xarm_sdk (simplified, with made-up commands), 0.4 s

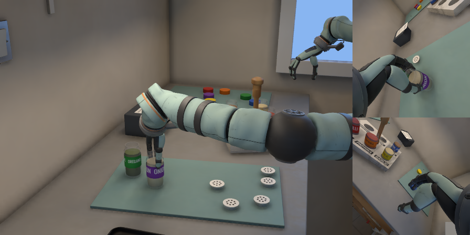R 631 -238 147, 0 0 -100, 80 61 0, 54, tips 13 6 105, 20 72 105, 5 73 105. L 608 505 78, 0 -1 -100, -87 49 -1, 39, tips 13 -12 105, 20 -64 106, 5 -65 106. Base. Camera -95 1113 530, 67 -65 -35, -70 -72 -1
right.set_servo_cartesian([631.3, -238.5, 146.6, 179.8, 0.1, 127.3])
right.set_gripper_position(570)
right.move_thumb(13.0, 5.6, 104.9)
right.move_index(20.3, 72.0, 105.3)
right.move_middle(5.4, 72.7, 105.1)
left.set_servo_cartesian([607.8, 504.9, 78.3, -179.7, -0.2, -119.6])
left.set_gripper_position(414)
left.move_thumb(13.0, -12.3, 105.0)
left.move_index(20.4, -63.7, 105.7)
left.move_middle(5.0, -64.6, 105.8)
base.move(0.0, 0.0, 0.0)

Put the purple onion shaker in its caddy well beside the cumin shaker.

right.set_servo_cartesian([631.0, -238.5, 146.7, 179.8, 0.0, 127.3])
right.set_gripper_position(577)
right.move_thumb(13.1, 4.7, 104.9)
right.move_index(20.3, 72.2, 105.3)
right.move_middle(5.3, 72.7, 105.0)
left.set_servo_cartesian([607.7, 505.0, 78.3, -179.7, -0.2, -119.6])
left.set_gripper_position(237)
left.move_thumb(13.8, -26.4, 102.9)
left.move_index(19.5, -56.8, 103.7)
left.move_middle(5.0, -57.3, 102.8)
